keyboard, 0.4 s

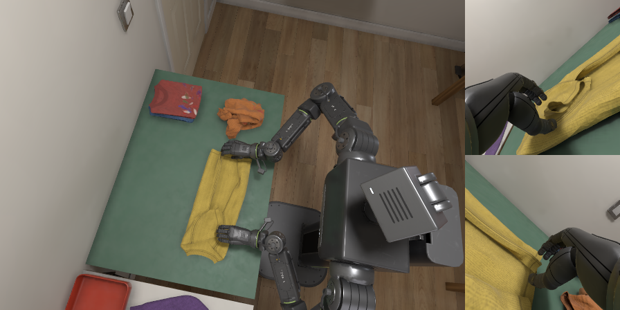R 57 1115 423, -47 88 10, -86 -48 17, 35, tips 13 16 105, 18 63 105, 3 63 105, -10 63 102, -23 65 92. L 47 1111 114, -53 84 11, 82 54 -17, 34, tips 13 -15 104, 17 -63 105, 3 -62 105, -11 -63 102, -23 -64 92. Base. Camera 1155, 6 93 36, 100 -7 0

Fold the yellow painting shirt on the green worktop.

R> d12 r23 s2 k1 l6 x1 L> d4 r16 s1 l3 x1
